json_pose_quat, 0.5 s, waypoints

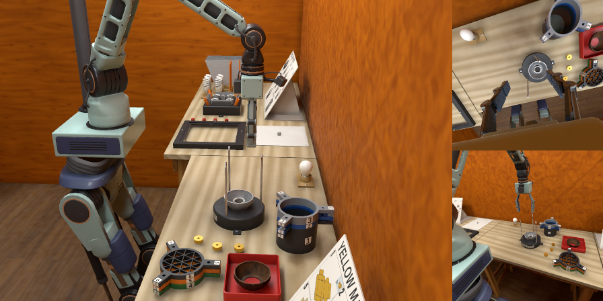R 487 -108 254, 0 0 -100, 0 -100 0, 94. Base. Camera 505 -1315 718, -7 92 -39, 100 7 -1
{"arm": {"position": [0.487, -0.108, 0.254], "rotation": [0.001, 1.000, -0.002, 0.002], "gripper": 0.094}, "base": [0.000, 0.000, 0.000]}

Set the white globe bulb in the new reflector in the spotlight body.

{"arm": {"position": [0.568, -0.017, 0.233], "rotation": [0.000, 1.000, -0.002, 0.001], "gripper": 0.052}}
